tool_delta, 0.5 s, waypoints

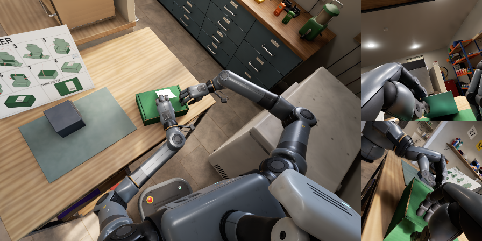R 184 765 458, -35 93 -9, -90 -36 -25, 30, tips 17 24 124, 26 70 125, 6 70 125, -15 70 121. L 67 714 435, -9 55 83, 46 77 -45, 0, tips 17 -39 123, 24 -54 124, 6 -51 125, -13 -48 121. Base. Camera 1645, 18 89 41, 98 -20 0

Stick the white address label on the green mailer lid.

R500498504501501500499t500500500i500500500m500500501r500500500 L489531509505501501500t502494498i500503499m500502499r500500500 B500500499
